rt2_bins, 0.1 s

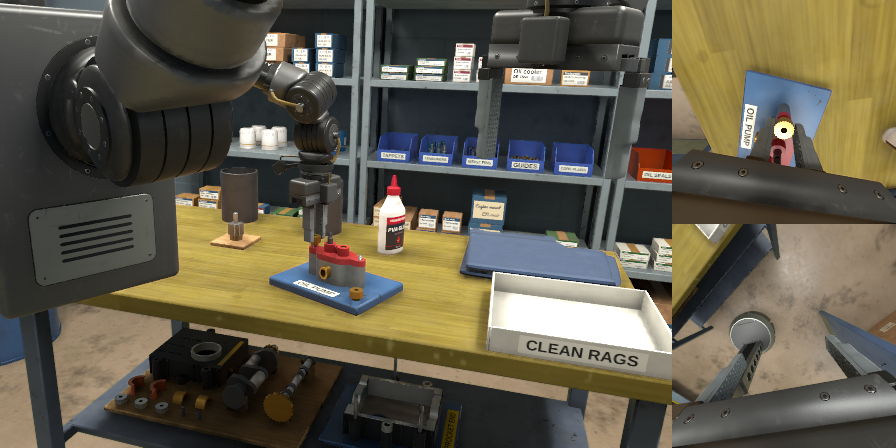R 329 -481 1348, 0 0 -100, 0 -100 0, 110. L 606 115 1075, 0 0 -100, 99 11 0, 26. Camera -160 -701 1422, 68 67 -28, 71 -71 3

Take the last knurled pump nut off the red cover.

0 128 128 128 128 128 128 0 128 128 128 128 128 169 255
